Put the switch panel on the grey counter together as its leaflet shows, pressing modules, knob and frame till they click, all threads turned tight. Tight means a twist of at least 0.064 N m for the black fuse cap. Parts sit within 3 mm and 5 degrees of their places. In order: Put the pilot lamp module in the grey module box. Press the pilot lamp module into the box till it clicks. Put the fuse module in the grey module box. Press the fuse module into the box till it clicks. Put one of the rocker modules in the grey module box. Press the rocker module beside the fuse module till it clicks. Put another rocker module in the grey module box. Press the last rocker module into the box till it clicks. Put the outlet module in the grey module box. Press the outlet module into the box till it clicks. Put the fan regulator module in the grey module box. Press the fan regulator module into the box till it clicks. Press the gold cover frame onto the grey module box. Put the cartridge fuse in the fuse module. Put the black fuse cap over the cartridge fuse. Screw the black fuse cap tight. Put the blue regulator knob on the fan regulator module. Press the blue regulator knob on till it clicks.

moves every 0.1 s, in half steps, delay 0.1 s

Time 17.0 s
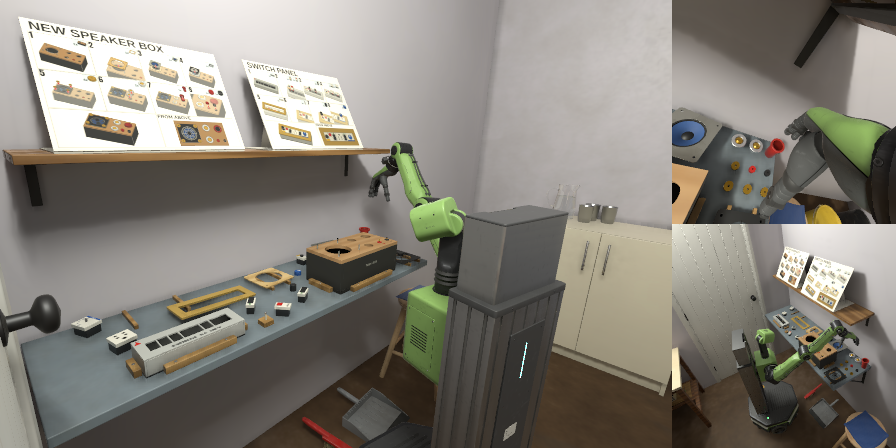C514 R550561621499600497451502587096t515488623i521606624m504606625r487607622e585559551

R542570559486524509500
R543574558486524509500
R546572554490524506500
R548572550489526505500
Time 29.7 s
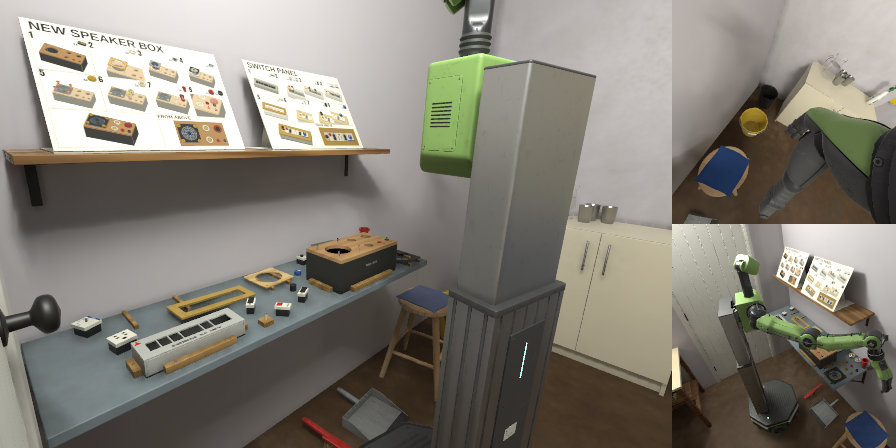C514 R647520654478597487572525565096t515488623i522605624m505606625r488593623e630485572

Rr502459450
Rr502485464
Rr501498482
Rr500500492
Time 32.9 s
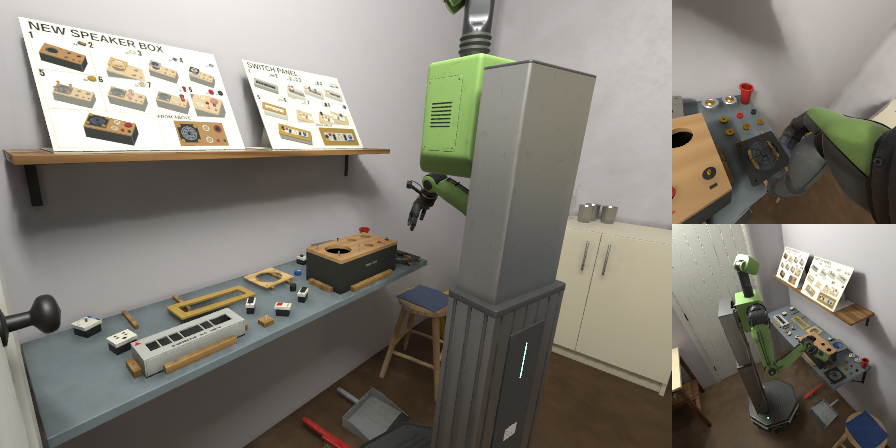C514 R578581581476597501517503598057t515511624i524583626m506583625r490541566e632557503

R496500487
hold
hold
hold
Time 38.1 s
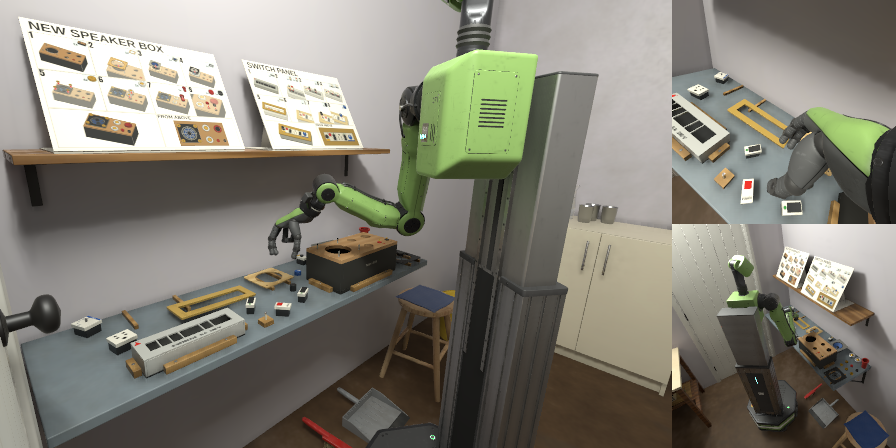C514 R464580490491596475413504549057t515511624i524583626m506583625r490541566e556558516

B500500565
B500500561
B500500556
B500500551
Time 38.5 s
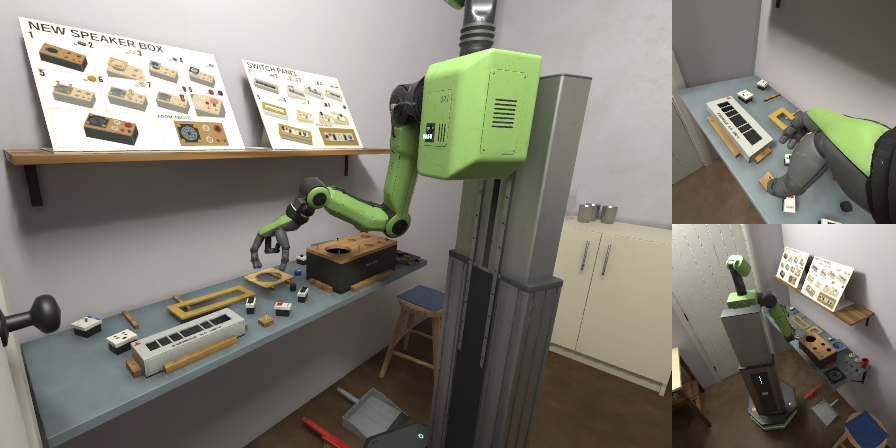C514 R459580465496596473405504531057t515511624i524583626m506583625r490541566e544558509

B500500545
R500500502 B500500539
B500500533
B500500527
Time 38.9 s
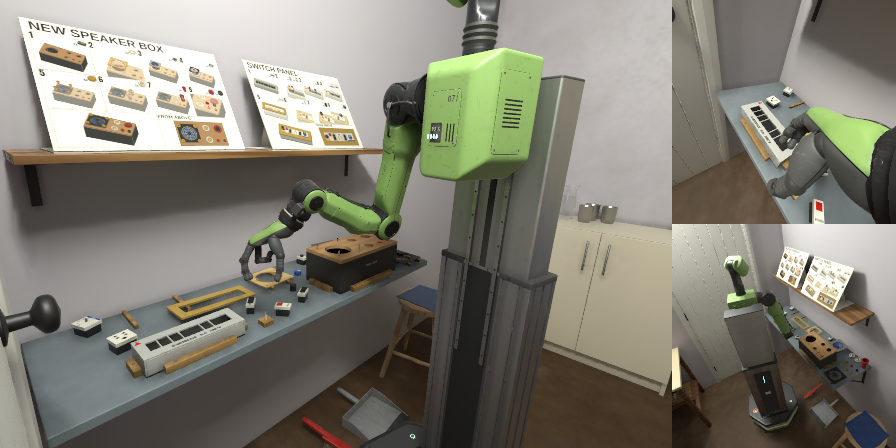C514 R458580447500596473401504516057t515511624i524583626m506583625r490541566e535558503

B500500520
B500500513
R502500502 B500500507
hold
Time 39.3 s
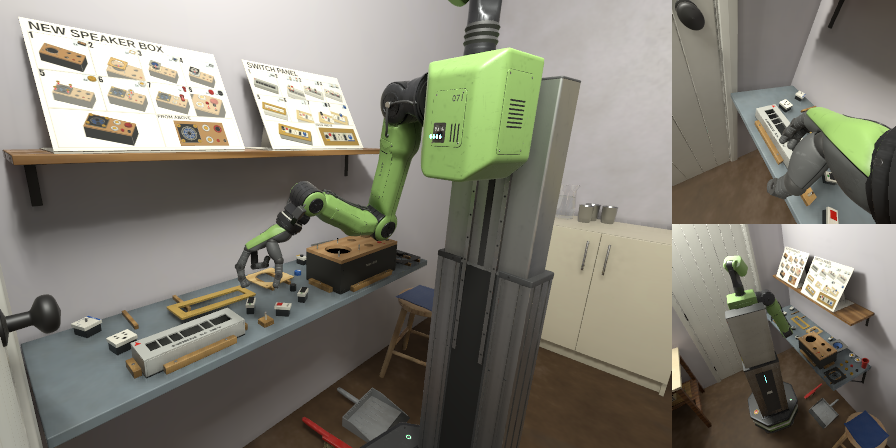C514 R459580440501596473401504511057t515511624i524583626m506583625r490541566e533558501

hold
R500502502
R501510516504500500500
R504520536508502501500
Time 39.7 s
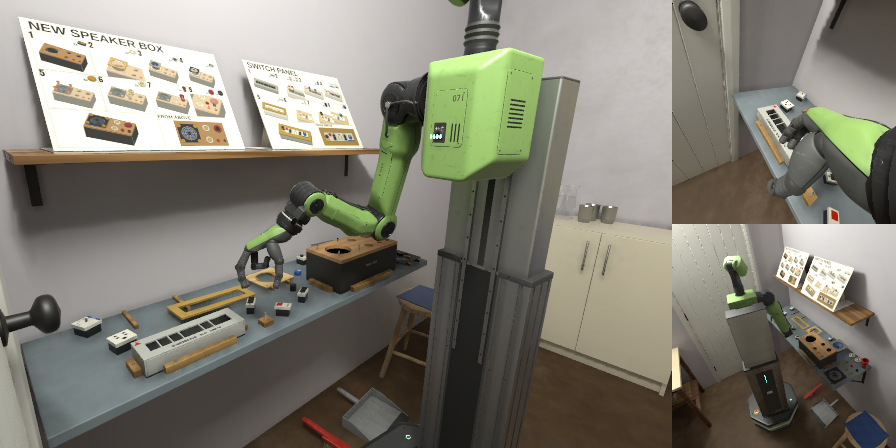C514 R459581441501596474401504510057t515511624i524583626m506583625r490541566e533557502

R504530556510502501500
R505536571512502501500
R507536577514502501500
R507534579514500501500
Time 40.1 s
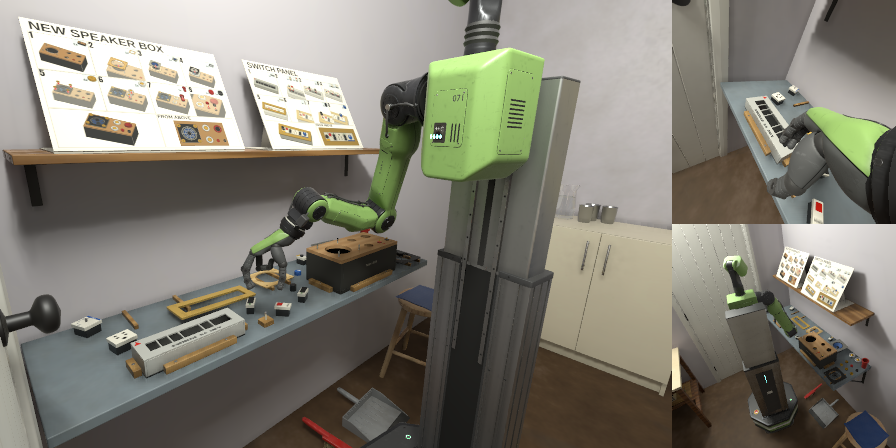C514 R460588454500598482401502512057t515511624i524583626m506583625r490541566e534552516

R509532579514500501500
R509530579514498501500
R511526579514496501500
R511524577514496499500
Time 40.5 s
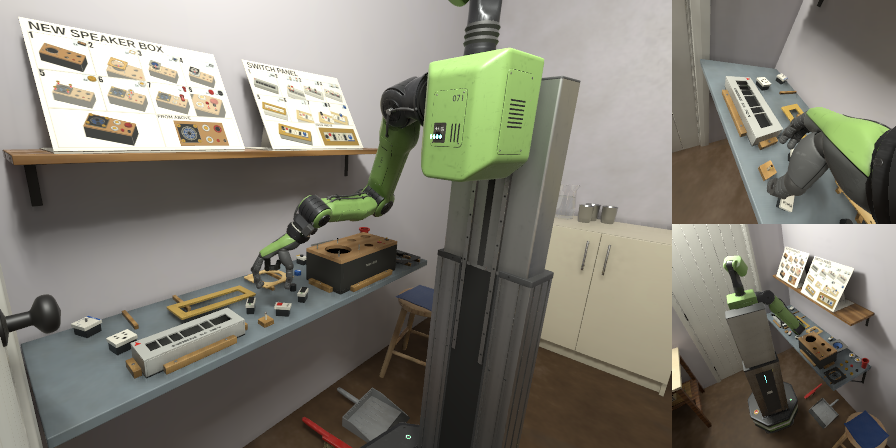C514 R462595471499600492401500511057t515511624i524583626m506583625r490541566e534541533

R510518565512496499500
R507512547508496499500
R504506526
R501500508502500500500
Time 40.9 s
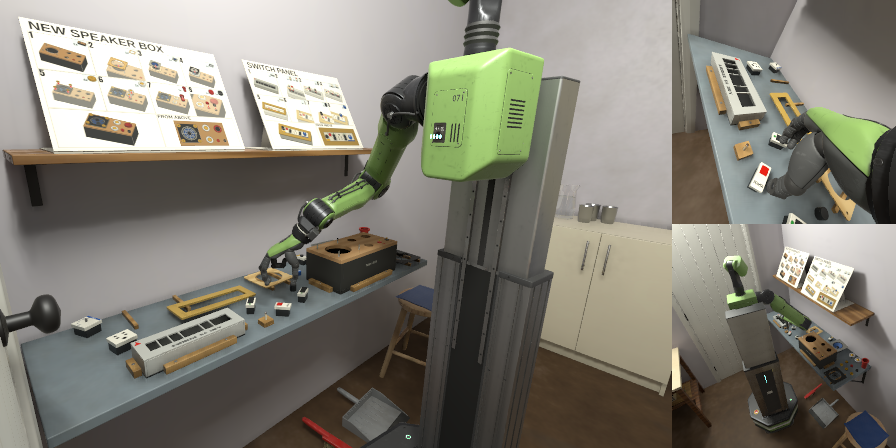C514 R464598484500600500400500508057t515511624i524583626m506583625r490541566e532532541

hold
R500500498
R502498498
R505488490
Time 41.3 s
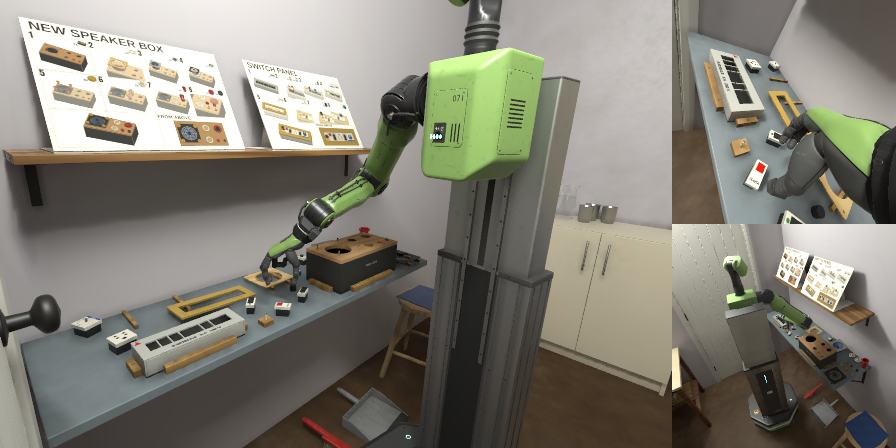C514 R464598485500600500400500509057t515511624i524583626m506583625r490541566e532532541

R507478484
R505482488500502500500
R502494494
hold
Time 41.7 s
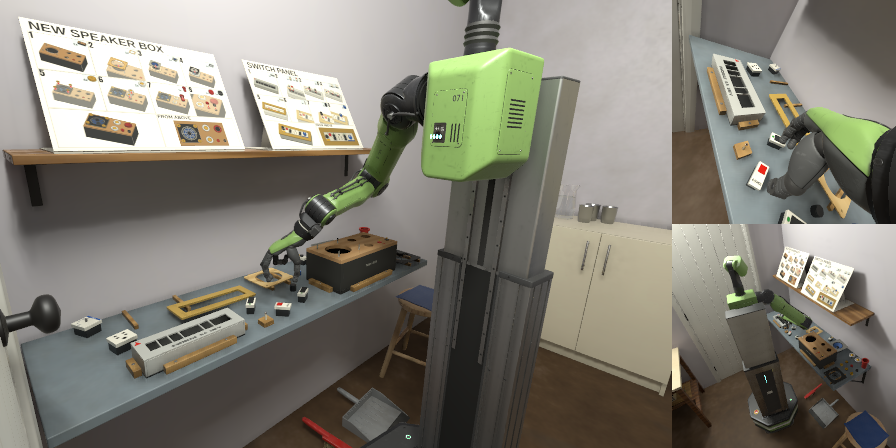C514 R465595482500600500400500509057t515511624i524583626m506583625r490541566e532533541

hold
hold
R500508498e500510498
R500524498e500526498
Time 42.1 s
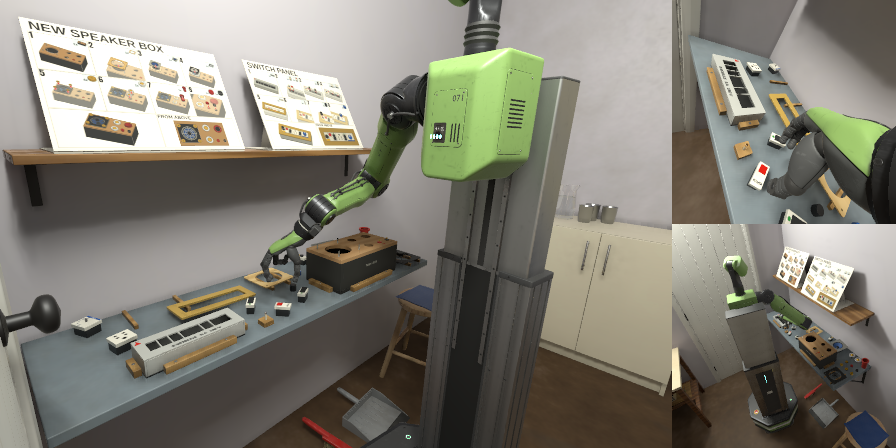C514 R465595482500600500400500509057t515511624i524583626m506583625r490541566e532533540

R500540500e500540498
R500550500e502546498
R500554500e504550496
R502550500e504548496
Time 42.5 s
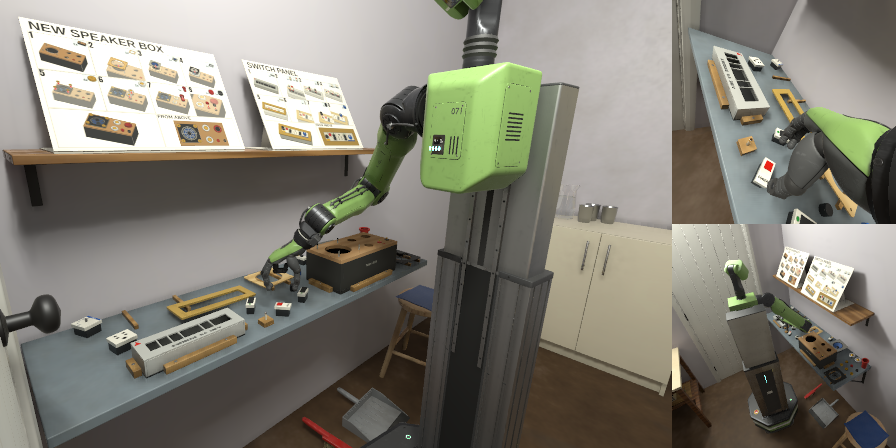C514 R465603482500600500400500509057t515511624i524583626m506583625r490541566e533541540

R502544500e502544500
R502542500e500544500
R500536500e498540502
R500522498e496526504
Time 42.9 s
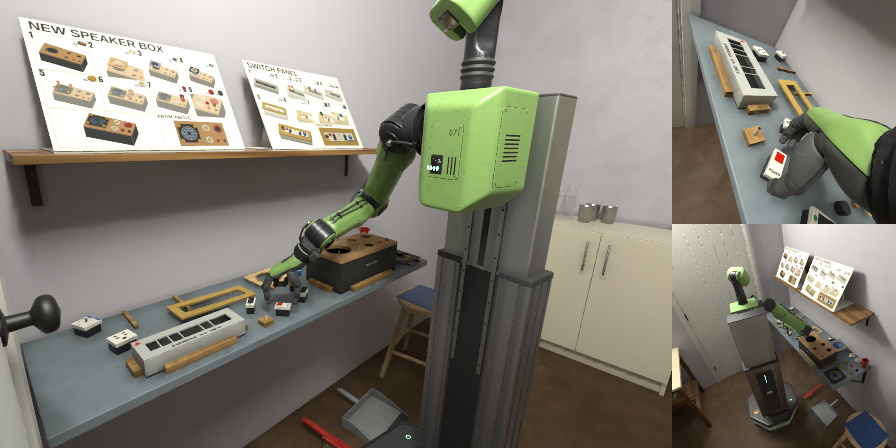C514 R465615482500600500400501509057t515511624i524583626m506583625r490541566e533553540

hold
hold
hold
R500500500
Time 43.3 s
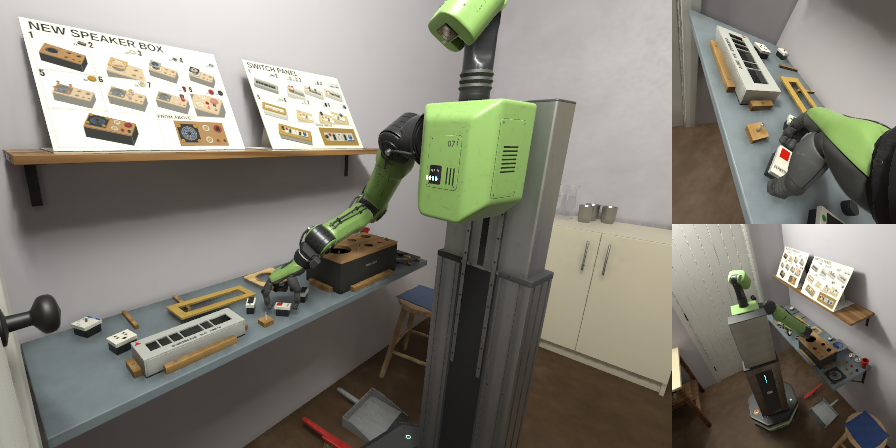C514 R465616482500600500400500509057t515511624i524583626m506583625r490541566e532554540

hold
Rt500508500i500492500m500492500
Rt500512500i500488500m500488500
Rt500507500i500492500m500493500
Rt501510498i499496499m500496498r500500499
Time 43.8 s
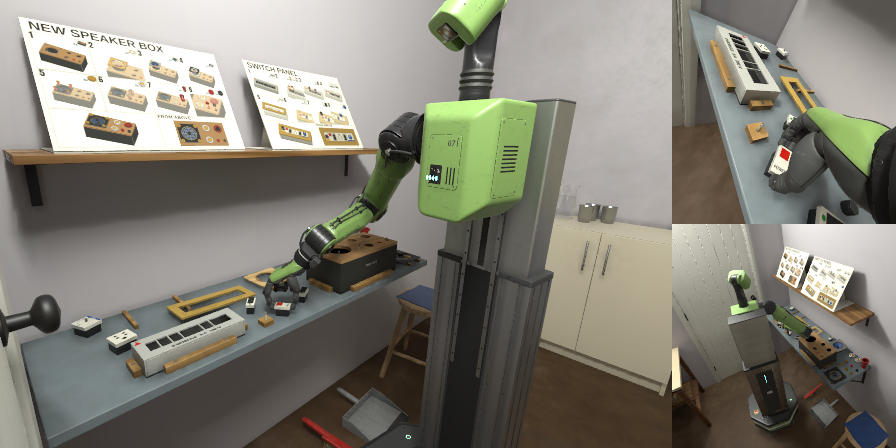C514 R465616482500600500400500509042t515517625i524575626m506575626r490541566e532554540

Rt502528493i498489497m500489496r500500497
Rt504542484i498480494m500481492
Rt504542483i498478494m499479492r500500497
Rt504542483i498477494m499477492r500500497
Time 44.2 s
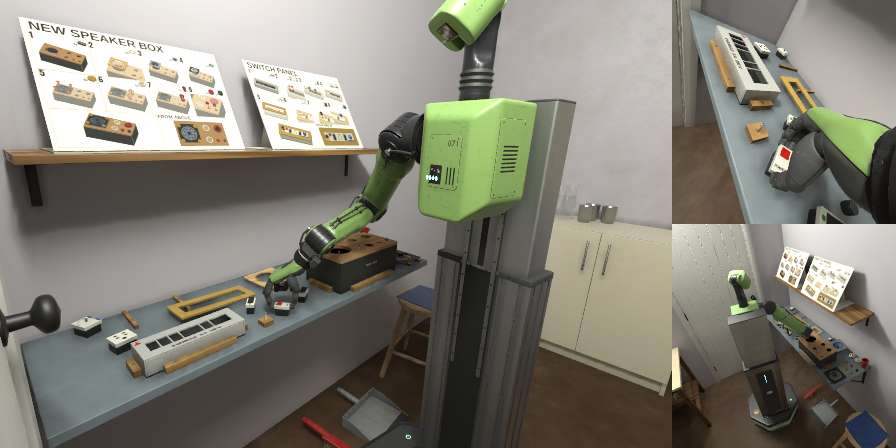C514 R465616482500600500400500509038t515521624i524575625m506575625r490541563e532554540

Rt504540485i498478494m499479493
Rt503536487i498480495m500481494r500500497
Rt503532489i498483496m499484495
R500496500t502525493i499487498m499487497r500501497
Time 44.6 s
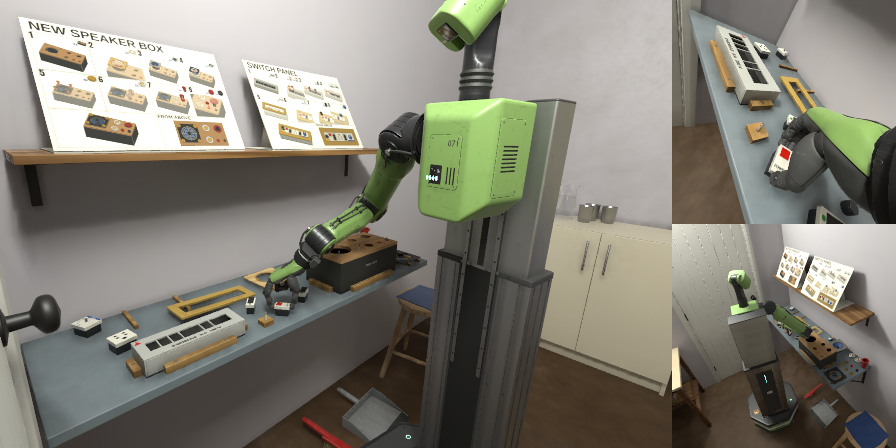C514 R465616482500600500400500509039t515521624i524574625m507574625r490541560e532554540

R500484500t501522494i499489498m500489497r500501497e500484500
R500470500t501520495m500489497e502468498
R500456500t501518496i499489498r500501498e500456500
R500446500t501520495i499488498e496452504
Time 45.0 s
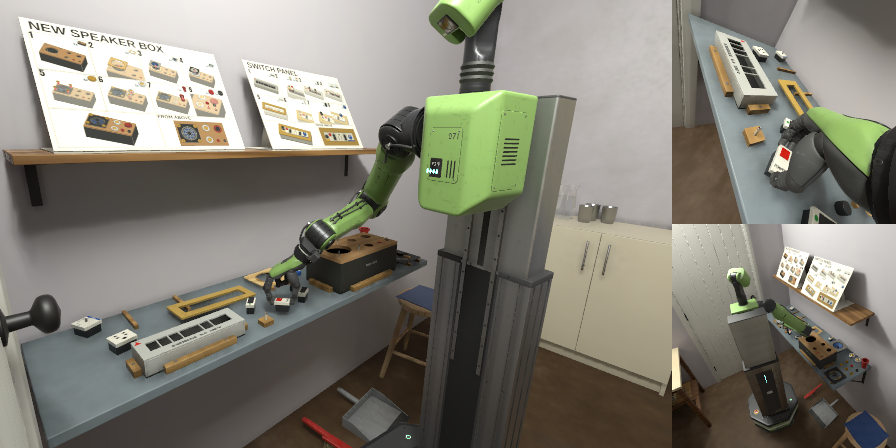C514 R465610482500600500400500509040t515520624i524575625m506575625r490542556e532548540

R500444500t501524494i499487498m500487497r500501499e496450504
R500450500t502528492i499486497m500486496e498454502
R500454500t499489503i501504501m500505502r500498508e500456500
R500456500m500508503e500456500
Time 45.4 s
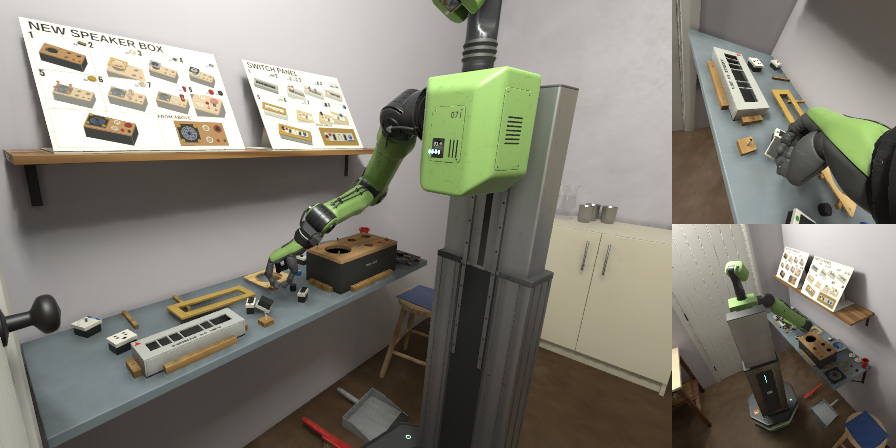C514 R465599482500600500400500510008t516540620i523563623m506564623r490542557e532537541

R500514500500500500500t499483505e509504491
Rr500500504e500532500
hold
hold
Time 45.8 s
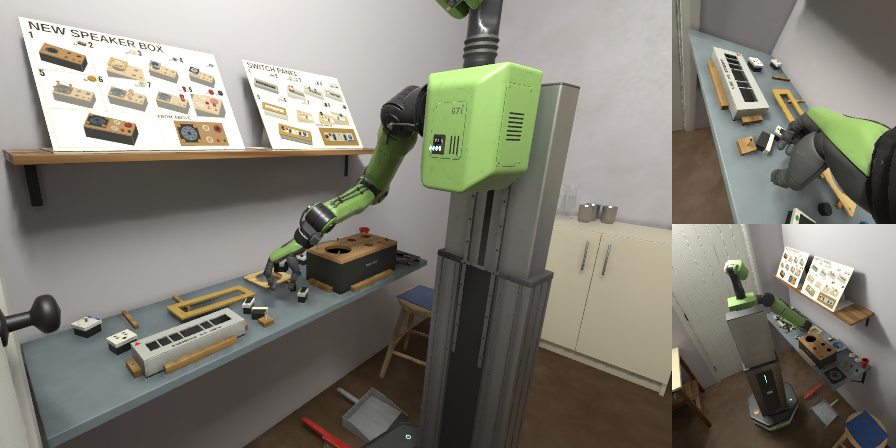C514 R465601482500600500400500510032t515523625i524570625m506570625r490541565e532539541

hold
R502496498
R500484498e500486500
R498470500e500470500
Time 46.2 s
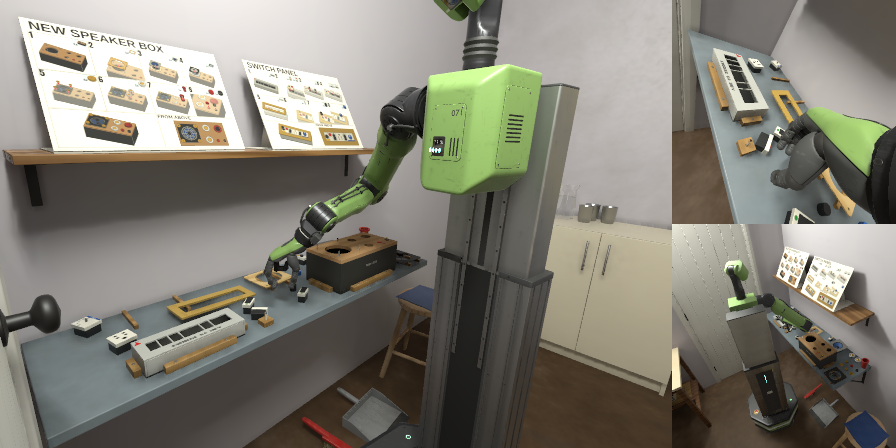C514 R465600482500600500400500510032t515523625i524570625m506570625r490541566e532539541

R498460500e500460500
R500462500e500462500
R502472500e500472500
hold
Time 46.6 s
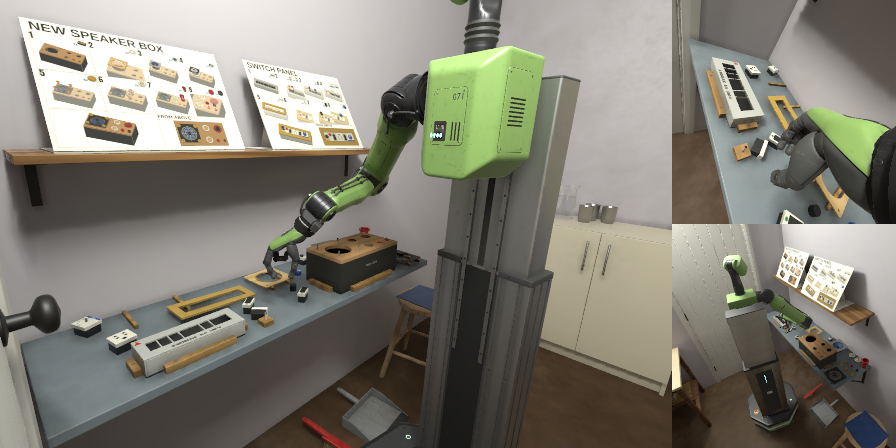C514 R465592482499600500400499510032t515523625i524570625m506570625r490541566e532532541

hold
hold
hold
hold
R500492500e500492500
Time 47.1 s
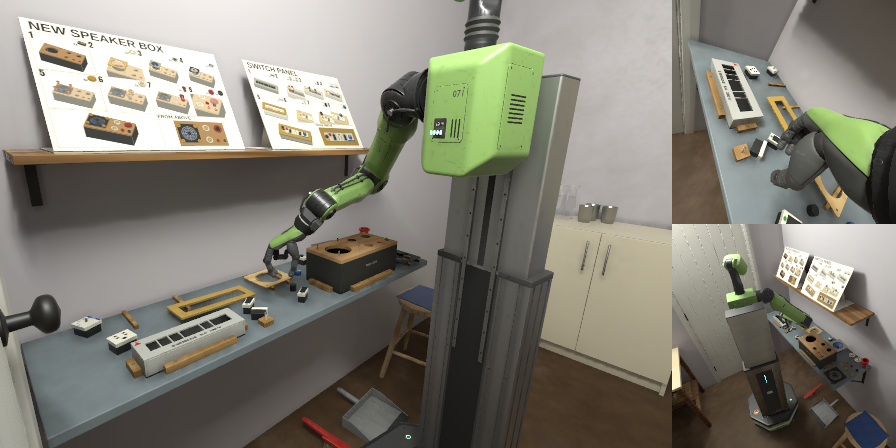C514 R465591482500600500400500510032t515523625i524570625m506570625r490541566e532530541

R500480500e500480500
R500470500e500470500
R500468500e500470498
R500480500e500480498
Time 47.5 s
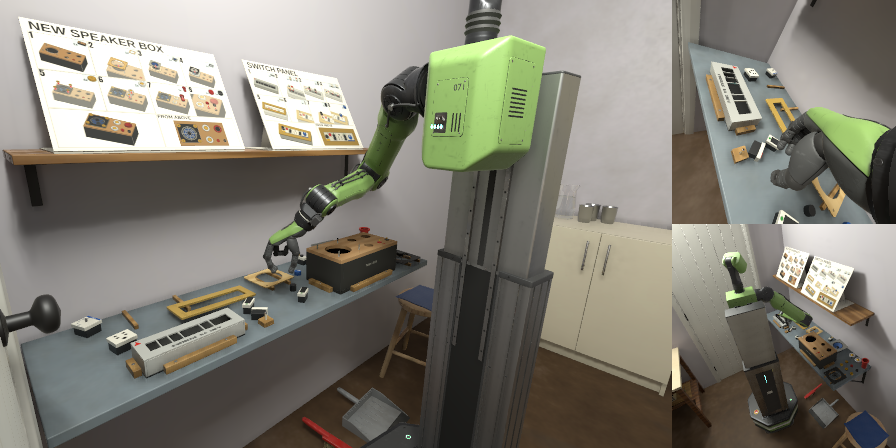C514 R465586482500600500400500510032t515523625i524570625m506570625r490541566e532524541

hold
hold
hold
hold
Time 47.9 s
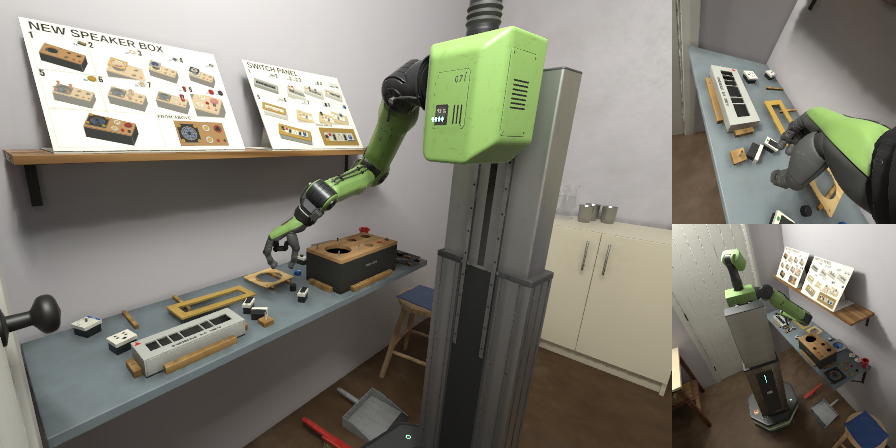C514 R465585482500600500400500510032t515523625i524570625m506570625r490541566e532524541

hold
Rt500496501i499507502m500495497
Rt500484502i497519503m499483485
Rt500473500i496527500m499477469
Rt500471497i494526496m500481460
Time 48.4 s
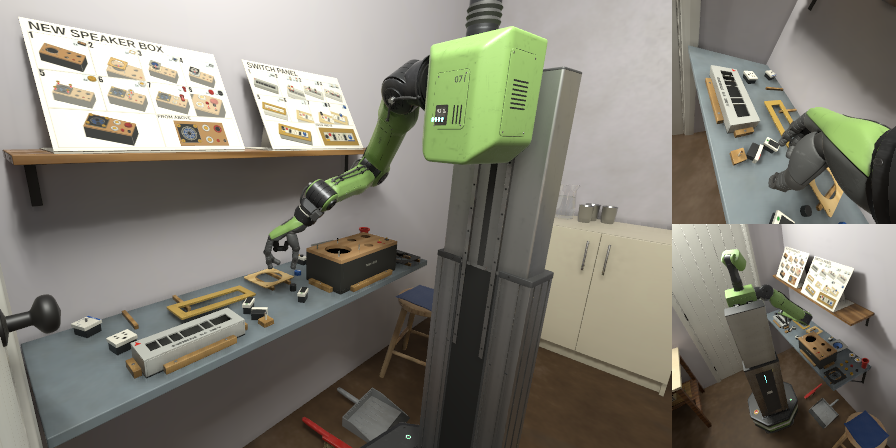C514 R465585482500600500400500510043t515513626i522585628m505557614r490541566e532524541

Ri494516496m501492468
Rm501498486
Rm501499494
Rm500500497
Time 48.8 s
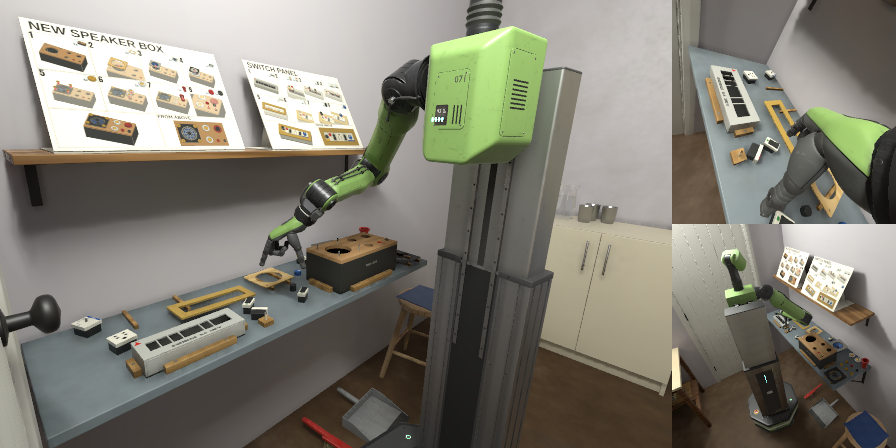C514 R465585482500600500400500510071t515489623i515606624m506543577r490541566e532524541

B500500498
B500500489
B500500476
B500500471
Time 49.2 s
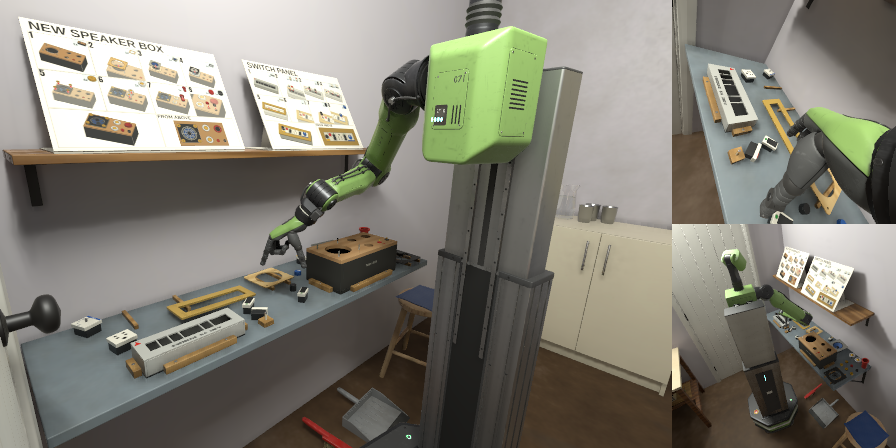C514 R466585486500600500401500513071t515488623i515606624m506544574r490541566e535524543

B500500479
B505500493
B516500500
B531500501
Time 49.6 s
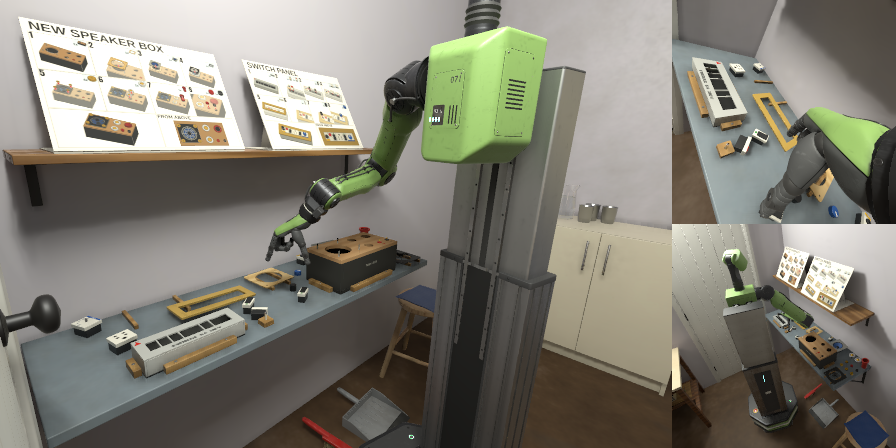C514 R466585489499600500401499517071t515488623i515605624m506544574r490541566e536524543

R492502494 B545500501
B553500501
B556500500
B554500500
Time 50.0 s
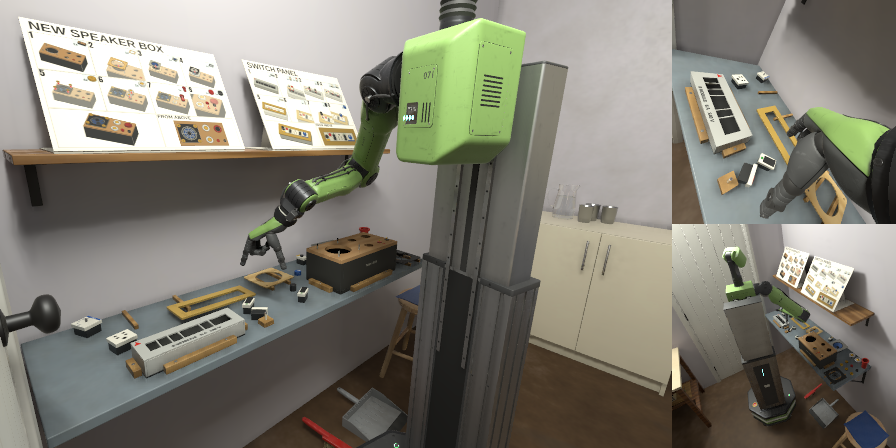C514 R446585477500600500401500516071t515488623i515605624m506544574r490541566e517524532

B546500500
B534500500
B519500500
B506500495
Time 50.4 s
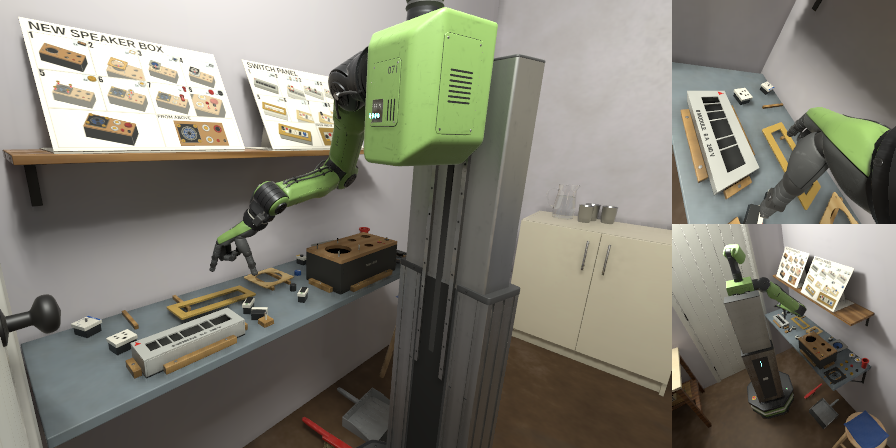C514 R433585469500600500401500516071t515488623i515605624m506544574r490541566e504524523

B499500482
B498500469
R502500502 B500500467
B500500479
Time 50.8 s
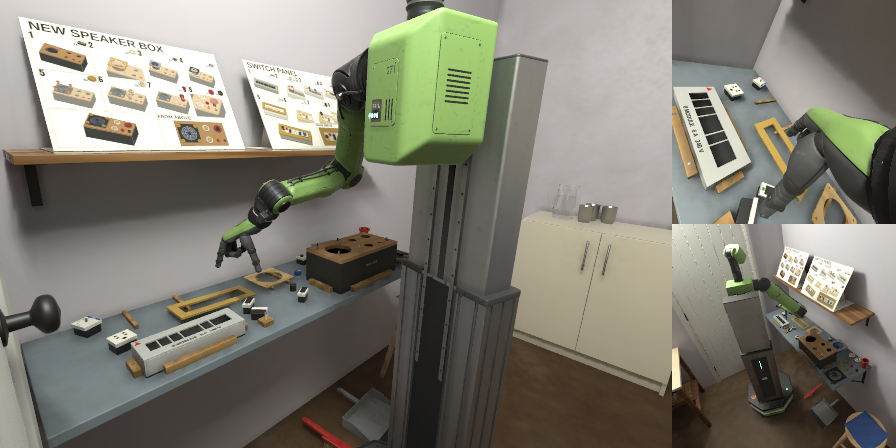C514 R437585478499600500403499524071t515488623i515605624m506544574r490541566e511524527

hold
hold
hold
hold
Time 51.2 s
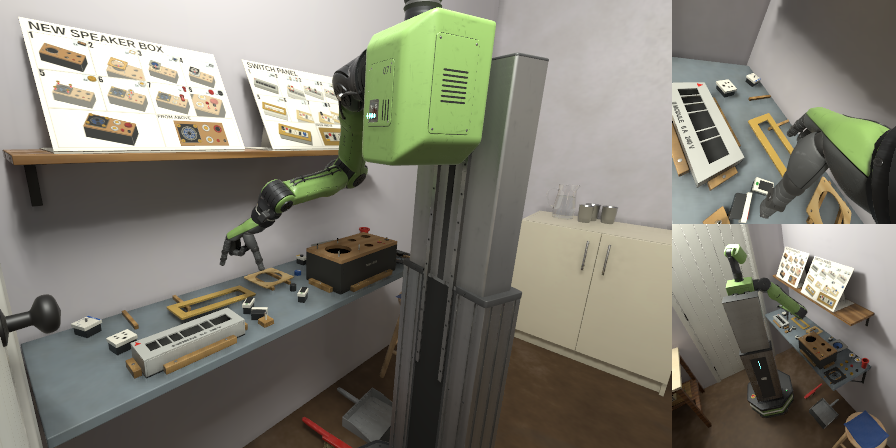C514 R438585479500600500403500525071t515488623i515605624m506544574r490541566e512524527

hold
R500510498496496502500t500510501i500496501
R502518498490492503500t500517502i500489502
R510526497484486505500t500515501i500487501
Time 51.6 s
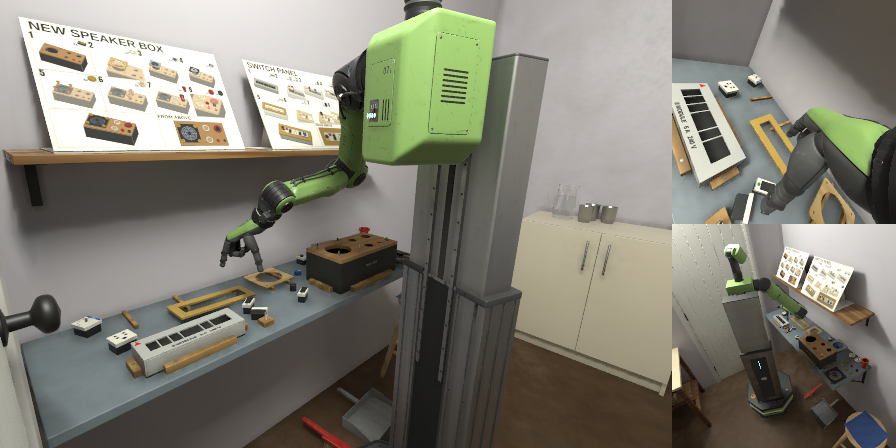C514 R438587479499600497402499522059t515498624i515600625m506544574r490541566e513523528

R514530497478484506500t500512500i500487500
R520530496476482504500t500511500i500489500
R524528498476482502500t500506500i500488500
R528524498476484500500t500505500i500495500
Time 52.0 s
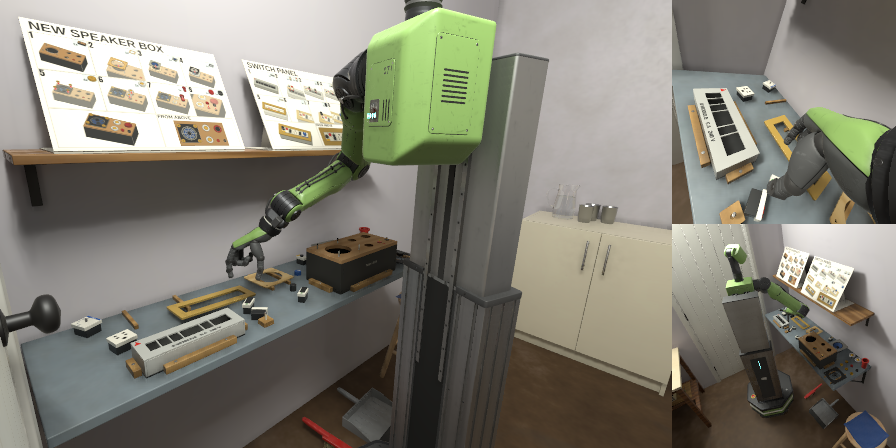C514 R441593478497598482401499510038t515511625i515585626m506544574r490541566e515518532

R532518499476484500500t500503500i500495500
R530512499480486500500
R524508500486490499500t500505499i500492499m500500499
R514504501492496499500t500501500i500499500m501500500
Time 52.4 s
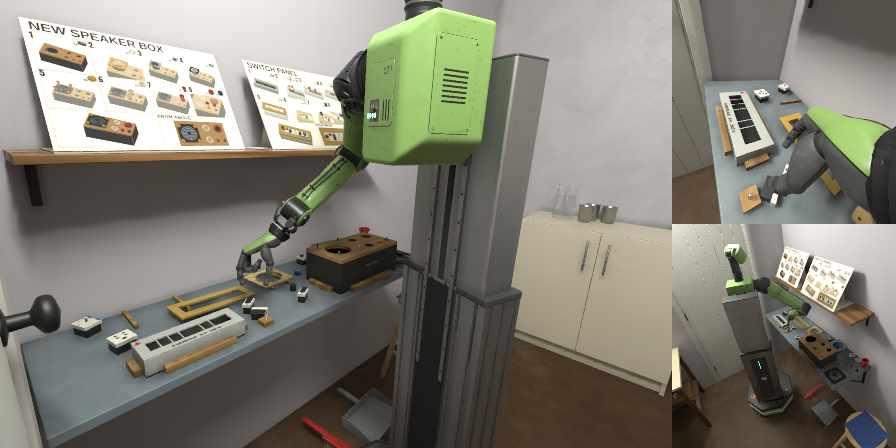C514 R448596477500594466400500499029t515516624i515577625m506544574r490541566e517511536

Ri500502500m500500501
Rm500500501
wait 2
R502502502
R504506504
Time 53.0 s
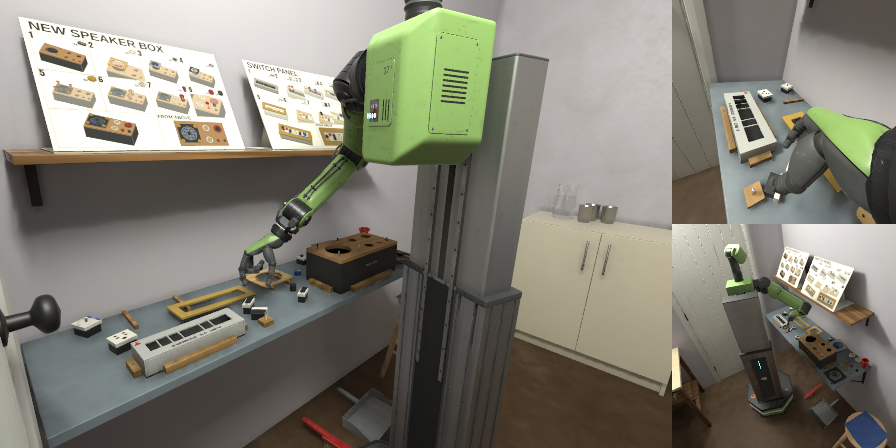C514 R448596477500594465400500499031t515515625i515579625m506544575r490541566e517510536

hold
hold
hold
R500504500
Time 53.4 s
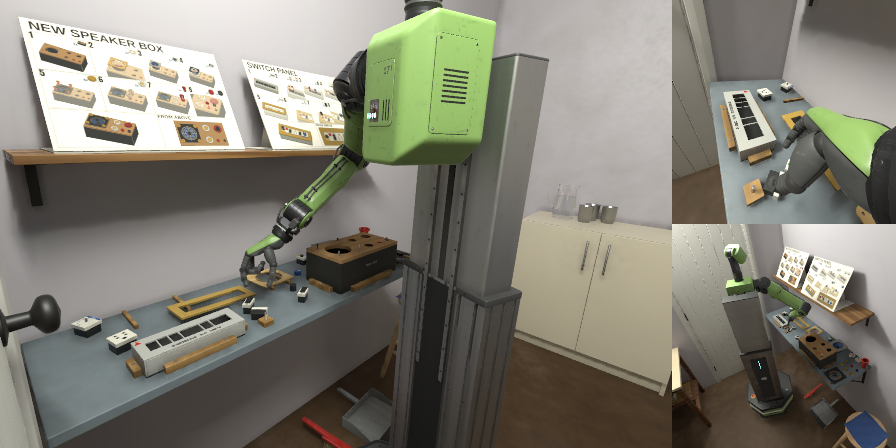C514 R449597477501594465400500499031t515515625i515579625m506544575r490541566e517511536

R500514500e500516500
R500530498e500530500
R500546498e504546498
R498554498e509556493
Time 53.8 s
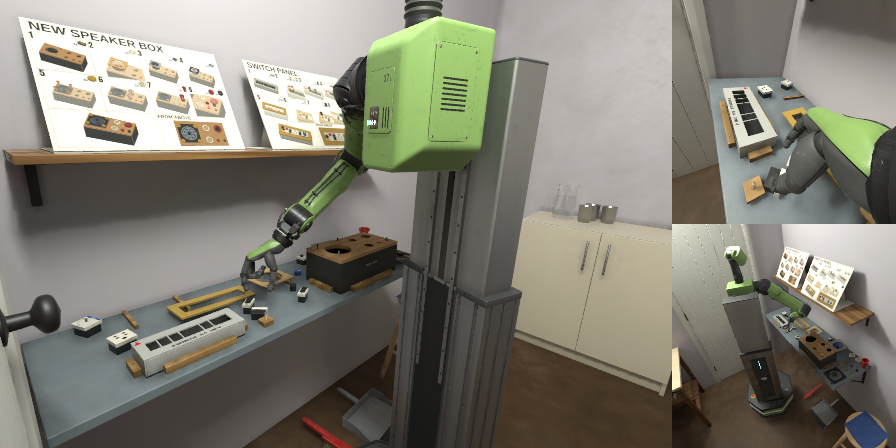C514 R449604477500594465400500499031t515515625i515579625m506544575r490541566e518517536

R498552498e506552495
R498548498e502548498
R500546500e500544500
R500544500e498542502
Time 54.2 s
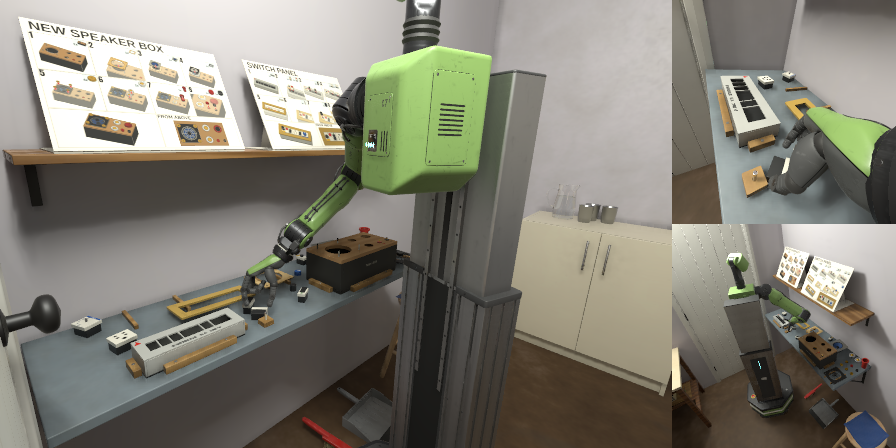C514 R449615477500594465400499499031t515515625i515579625m506544575r490541566e519528535

R500538500e494536505
R498528498e487526509
hold
Rr500500501
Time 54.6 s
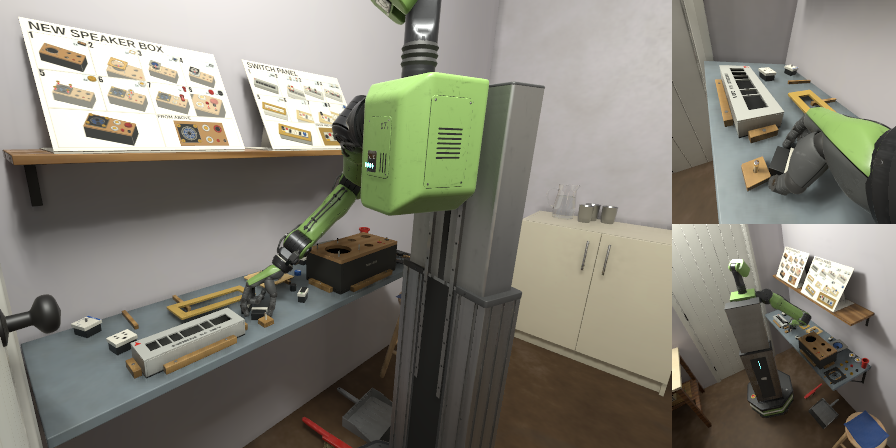C514 R448620477500594465400500499031t515515625i515579625m506544575r490540565e518534536

hold
Rm500500499
R504502504
Ri500496500
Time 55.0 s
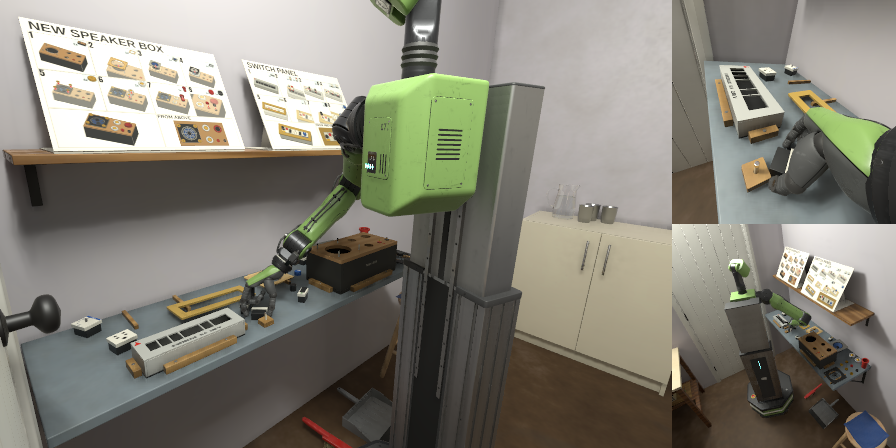C514 R448620477500594465400499499031t514515625i515579625m506544574r490540566e517534536

Ri500488500
Rt501501500i500494500
Rt501509499i500497499r500500499
Rt502519497i502490497m500500497r500500497
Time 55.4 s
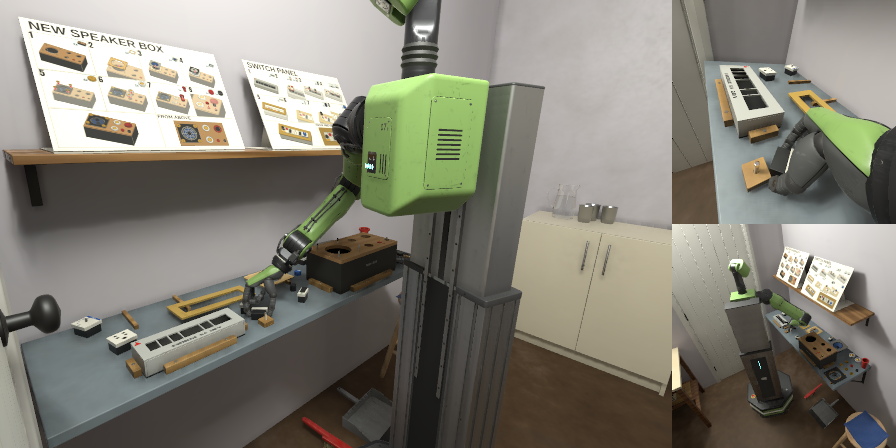C514 R448620477500594465400500499026t514516624i515571625m506544574r490540566e517534536

Rt503531493i503477493
Rt504528492i503476492m500500497r500500497
Rt504527492i503474491m500500497r500500497
Rm500500497
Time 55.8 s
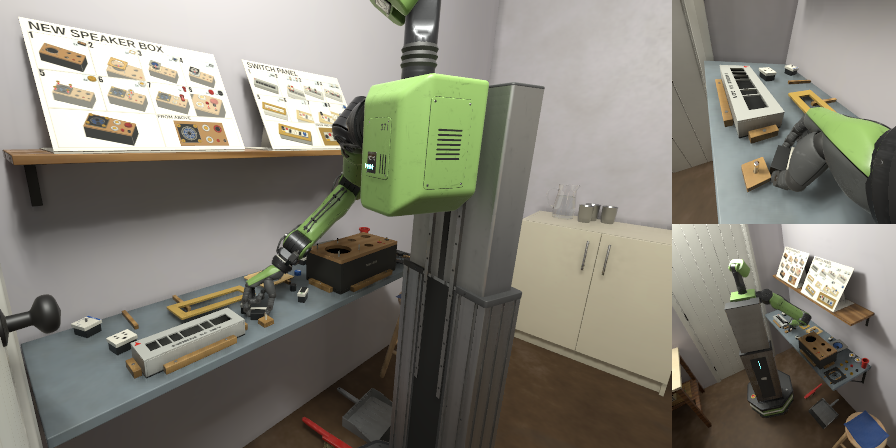C514 R448620477500594465400500499019t514523624i516570625m506544571r490540562e517534536

Ri503473491m500500497r500501497
Rm500500497
Rm500500497r500501497
hold
